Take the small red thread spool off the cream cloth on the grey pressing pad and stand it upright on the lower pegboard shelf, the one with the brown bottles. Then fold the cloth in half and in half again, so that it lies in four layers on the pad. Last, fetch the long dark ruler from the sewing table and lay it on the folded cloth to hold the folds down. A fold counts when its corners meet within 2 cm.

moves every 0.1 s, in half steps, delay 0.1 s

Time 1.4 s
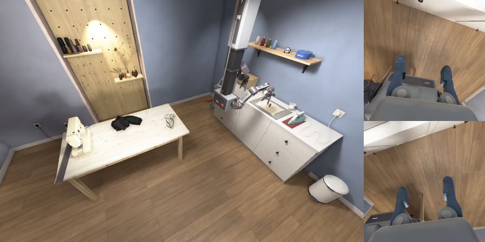C542 R773760630500600500545500411072e716712622 L723755705500600500546500411072e659709720

hold
B505500500
B518500500
B534500499
B545500499
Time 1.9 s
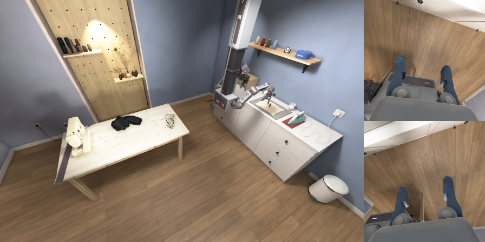C542 R778760632500600500545500411072e722712625 L728756708500600500546500411072e665709723

B546500499
B537500500
B520500500
hold
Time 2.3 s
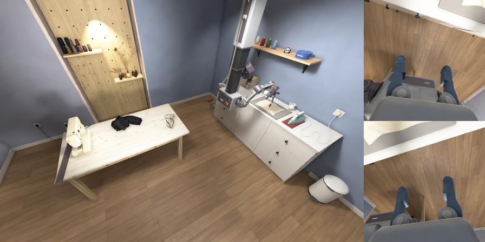C542 R793760640500600500545500411072e736712632 L743755715500600500546500411072e679709730

hold
hold
hold
hold
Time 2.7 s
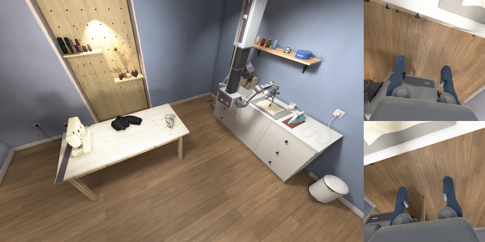C542 R792760639500600500545500411072e735712631 L742755715500600500546500411072e679709730

hold
R502502504 L500502504
R510506510502500498496 L500506512500504498500
R524518524504500492500e506504482 L498516530502508494500
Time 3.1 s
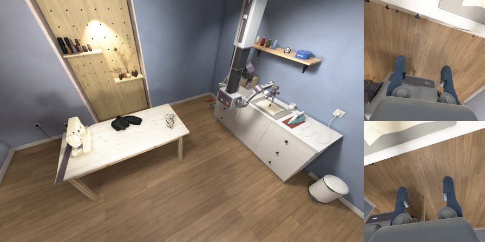C542 R793760640500600500545500411072e735712631 L742756715500600500545500411072e678709730

R538530540506500486495 L496526550502514490500
R554542560510500482500 L494536572504520486500
R566550576512500476500 L494544590504524484500
R576556584514500474500 L494548598504526482500
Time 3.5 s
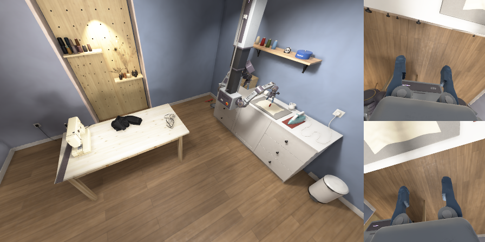C542 R800766647508600503545500411067e740714628 L741761725506600501537499407072e674707739

R578558586514500472496 L494552602504526480500e470504590
R580560588516500472500 L494552602506528480500e476516602
R580560588516500472500 L494552604506528480500e482526612
R580560588516500472500 L492552604508528480500e480536612
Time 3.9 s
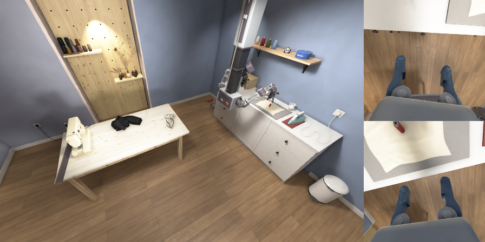C542 R812776661522597510545499411063e748721627 L740769741518598501522497402072e670709754

R580558588514500472497 L492550602506526480500e476542608
R580560586514500472500 L492546594506524482500e474542592
R578560586514500474500 L494540582506520484500
R574562578514500476500 L496528558504516490500
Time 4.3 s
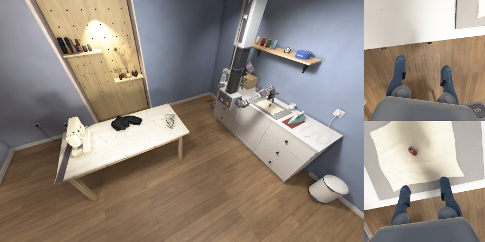C542 R825785675535592517545499411060e756728633 L739777757528596501507499400072e666715770

R566562568512500478500 L498518536504510494500
R552560552 L500508518
R538556536506500488500 L500504508
R524542522 L500502502500500498500
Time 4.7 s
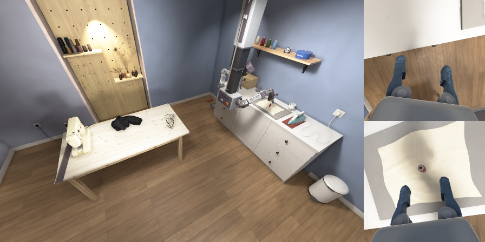C542 R834795684543588522545500411060e761735639 L739779762530595501503500400072e664717773

R514528512
R506514504
L500498500
hold
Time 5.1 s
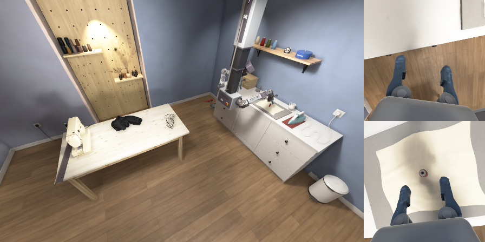C542 R836799686545587522545500411060e763738640 L739779762531595501503500400072e664717773

hold
L500500500
hold
R502502502500500500493
R504508502
R510520506500500500486
R518534510
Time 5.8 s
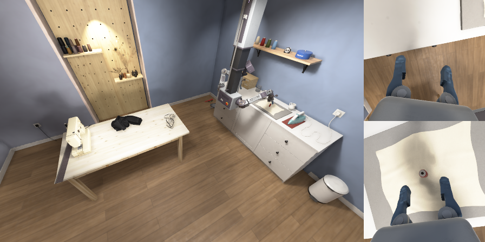C542 R836799686545586523545500411058e763738641 L739779762531595501503500400072e664717773

R524546516500500500483
R528552518
R526550518500500500497
R524544514
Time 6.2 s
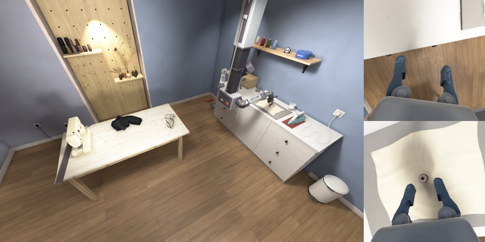C542 R840806688544587523545500411037e766745646 L739779762531595501503500400072e664717773

R518534510
R512522506
R506512502
R504506500
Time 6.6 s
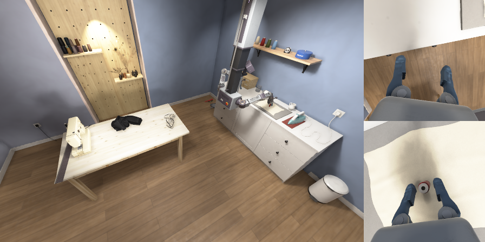C542 R843812690544587523545500411036e767749649 L739779762531595501503500400072e664717773

hold
hold
R500500500500500500474
hold
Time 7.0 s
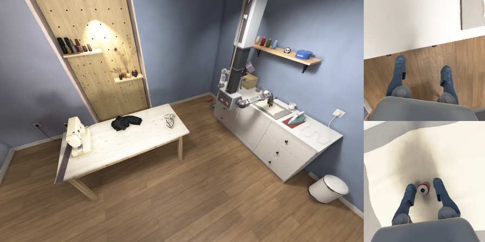C542 R843812690545587523545500411036e767750649 L739779762531595501503500400072e664717773

hold
hold
hold
hold
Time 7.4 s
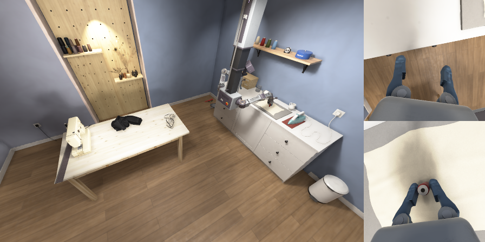C542 R843812690545587523545500411020e767750649 L739779762531595501503500400072e664717773

hold
hold
hold
hold
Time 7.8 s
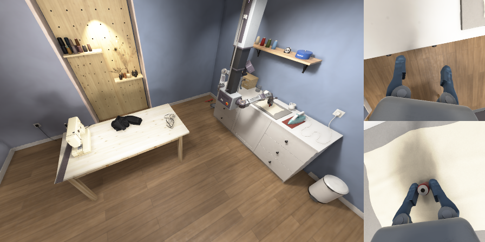C542 R843812690545587523545500411020e767750649 L739779762531595501503500400072e664717773

R500496500
R500488500
R500472500
R496454500
R486438498
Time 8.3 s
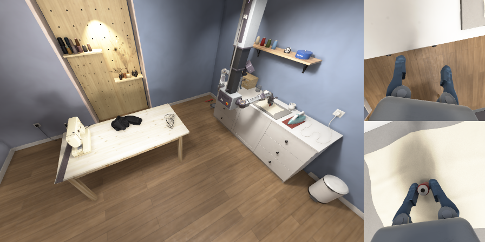C542 R843809690545587523545500411020e766748649 L739779762531595501503500400072e664717773

R472430498
R446434494
R422444490
R402454488
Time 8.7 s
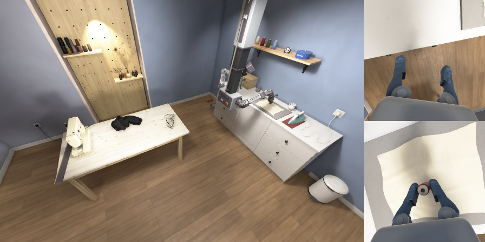C542 R836798689545586523545500411020e763738643 L739779762531595501503500400072e664717773

R390460486e462438424
R386462486e460448426
R382462484
R382464484
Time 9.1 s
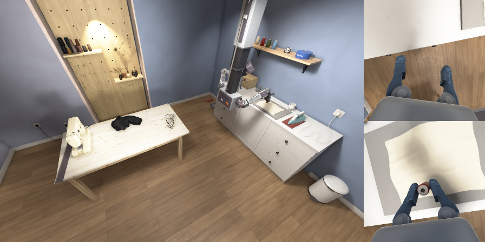C542 R819792687545586523545500411020e756728631 L739779762531595501503500400072e664718773

R382464484
R384464486
R384464486
R384464486
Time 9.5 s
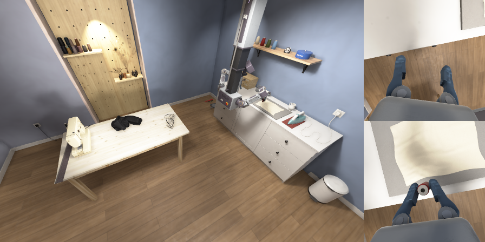C542 R800786684545586523545500411020e749722622 L739779762531595501503500400072e664718773

R386466484e460482456
R396470486e476494458
R410474486e492506466
R436480490e498506478
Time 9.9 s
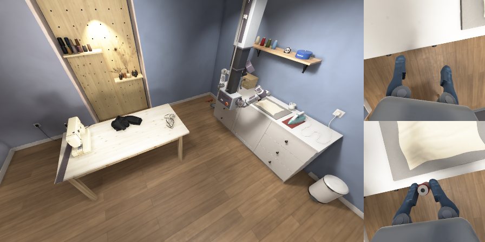C542 R783780682545586523545500411020e743720615 L739779762531595501503500400072e664717773

R460488494
R480494498
hold
hold
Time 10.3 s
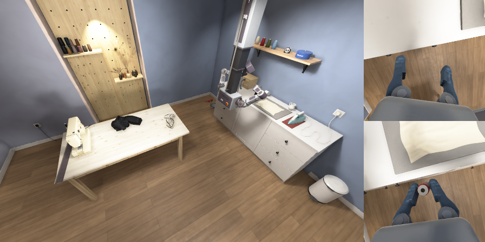C542 R778779681545587522545500411020e743721614 L739779762531595501503500400072e664717773

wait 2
B499501501
B497505503
B495510506
B492515509
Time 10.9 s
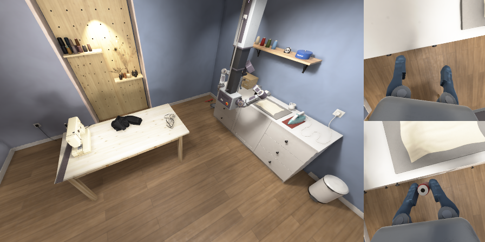C542 R777779682545587523545500411020e742721616 L737779762531595501504500400072e661717774

B489521513
B486526517
B483531520
B481535522
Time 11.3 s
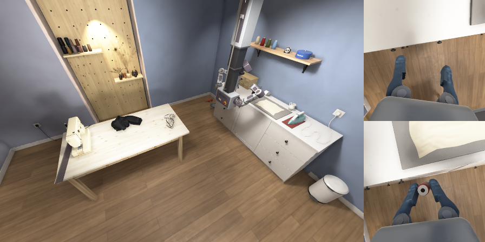C542 R768779692544587524549500413020e735721625 L726779771531595502508500400072e648717780

B479540525
B476544528
B473548531
B471552533
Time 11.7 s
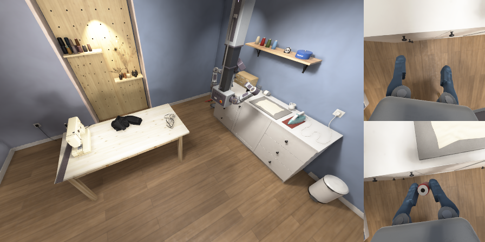C542 R751779710542587528555500417020e723721642 L703779786531595505515500401072e623717789

B470555535
B468558537
B466560538
B465562540
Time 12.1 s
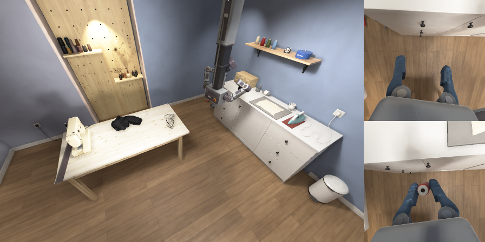C542 R725779733539587532564500423020e703721662 L669779803530595508525500403072e589717798

B464564541
B463566542
B462567542
B462567543
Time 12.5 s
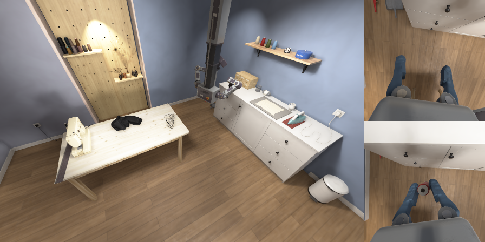C542 R692779756535587536572500431020e679721683 L629779818529595511537500407072e549717804

B462567543
B462567543
B462566543
B463565542
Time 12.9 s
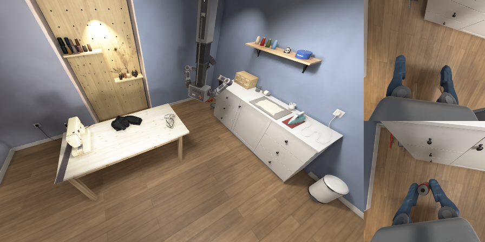C542 R656779775530587540580500441020e652721701 L585779829527595515548500412072e507717805

B464564541
B466562539
B467560538
B468557536
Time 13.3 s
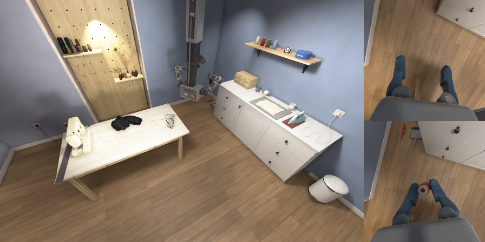C542 R619779788525587543587500450020e624721715 L542779834525595518558500418072e469717801

B470554535
B472550532
B474546530
B477542527
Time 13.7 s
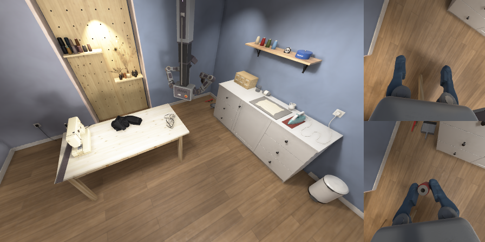C542 R588779796520587546591500459020e601721723 L507779834524595521566500425072e438717795

B479539525
B482534522
B484529518
B487524515
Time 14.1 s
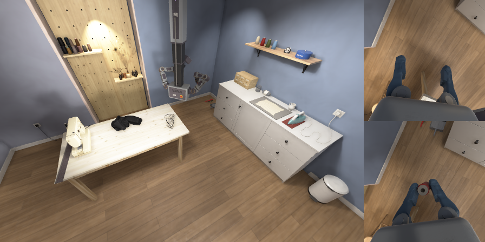C542 R565779800517587547594500466020e585721728 L481779832522595522571500429072e417717789

B490519512
B493514509
B496509505
hold
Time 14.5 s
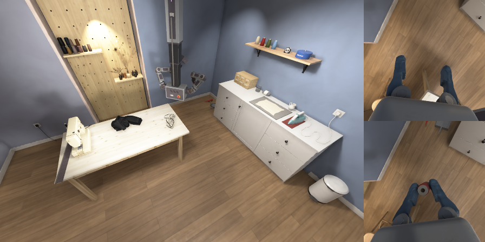C542 R554779802516587547595500469020e577721730 L470779831521595523573500432072e409717786

B501503502
B503508505
B504514509
B506521512
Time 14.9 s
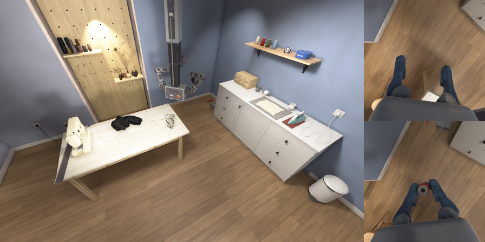C542 R552779803515587548595500470020e575721733 L467779832521595523574500432072e405717787

B508526515
B509532519
B511537522
B512542525
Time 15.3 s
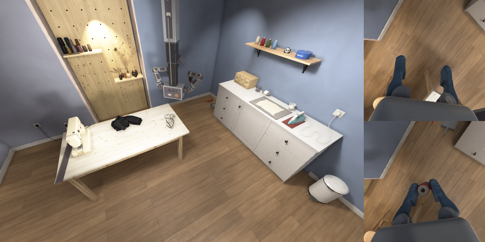C542 R539779813513587548597500474020e564721745 L452779838520595524577500436072e391717790

B514546527
B515550530
B516555532
B517559535
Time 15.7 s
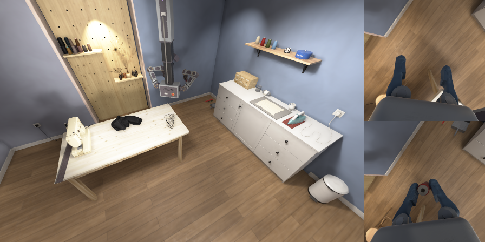C542 R514779829509587549598500482020e544721764 L426779847518595526582500442072e368717794

B518562537
B518565539
B519568540
B519571541
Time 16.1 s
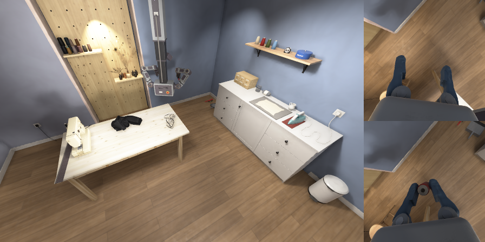C542 R475779849503587550600500495020e516721786 L386779856515595528588500453072e338717796

B520572543
B520573544
B521574544
B521575544
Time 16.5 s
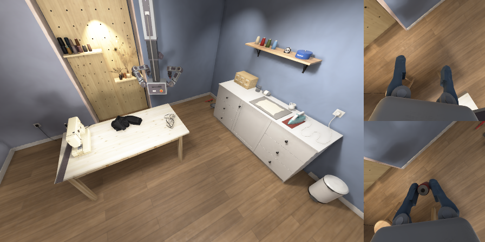C542 R438779863497587550600500505020e481721807 L349779859512595529593500463072e304717795

B521575544
B521574544
B520573543
B520571542
